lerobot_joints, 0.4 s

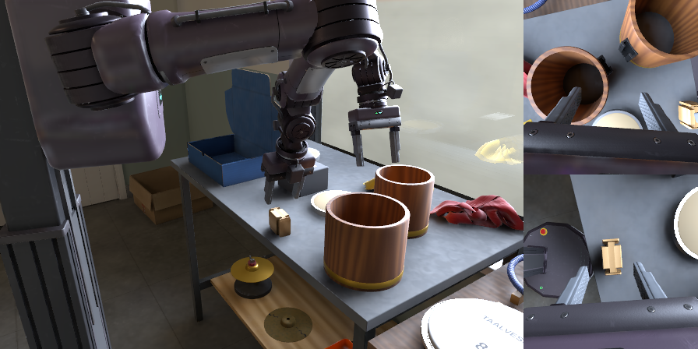R joints 99 16 -117 106 -45 6 -100, 392 58 107, -6 33 -94, 99 17 0, 62. L joints 91 13 -92 53 -75 17 -138, 619 30 183, 0 -34 -94, -100 0 0, 80. Torso joints 718. Base. Camera 160 -779 507, 20 91 -37, 97 -23 -3
{"right_j1.pos": 99.4, "right_j2.pos": 16.4, "right_j3.pos": -116.8, "right_j4.pos": 105.8, "right_j5.pos": -45.0, "right_j6.pos": 6.1, "right_j7.pos": -100.4, "right_grip.pos": 56, "left_j1.pos": 90.6, "left_j2.pos": 13.5, "left_j3.pos": -92.3, "left_j4.pos": 52.9, "left_j5.pos": -75.5, "left_j6.pos": 17.0, "left_j7.pos": -138.2, "left_grip.pos": 73, "t1.pos": 717.9, "forward.pos": 0.0, "left.pos": 0.0, "turn_left.pos": 0.0}

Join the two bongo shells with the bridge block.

{"right_j1.pos": 99.6, "right_j2.pos": 16.6, "right_j3.pos": -116.8, "right_j4.pos": 105.7, "right_j5.pos": -45.0, "right_j6.pos": 6.4, "right_j7.pos": -100.6, "right_grip.pos": 56, "left_j1.pos": 90.5, "left_j2.pos": 13.6, "left_j3.pos": -92.2, "left_j4.pos": 53.3, "left_j5.pos": -75.4, "left_j6.pos": 16.8, "left_j7.pos": -137.9, "left_grip.pos": 73, "t1.pos": 717.9, "forward.pos": 0.0, "left.pos": 0.0, "turn_left.pos": 0.0}
